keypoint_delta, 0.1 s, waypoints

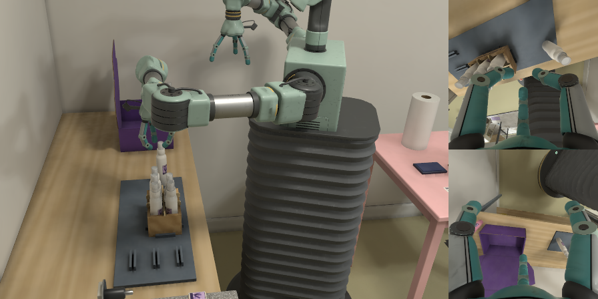R 44 536 1749, 0 100 0, -20 0 -98, 142, tips 0 -82 147, 71 41 147, -71 41 147. L -198 676 1273, 1 100 -1, -33 1 94, 37, tips 0 26 147, 23 -13 147, -23 -13 147. Base. Camera 905, 1 48 88, 100 -3 0

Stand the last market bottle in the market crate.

R499500500 L502503565494500506497501498t500500500i500500500m499500500 B500500500
